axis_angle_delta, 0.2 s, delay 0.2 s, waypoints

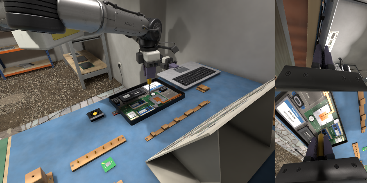R 546 -137 140, 0 0 -100, 52 -86 0, 16. L 639 231 12, 75 -66 0, 0 0 100, 5. Base. Camera 659 -672 406, -26 80 -54, 96 26 -7

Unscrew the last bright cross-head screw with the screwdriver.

right position: 0.1 -0.2 0.0; rotation: 0.00 0.00 -1.00 56.3; gripper: 0.0
left position: 0.0 0.0 0.1; rotation: 0.07 -0.95 0.31 0.2; gripper: 0.0
base: 0.0 0.0 0.0
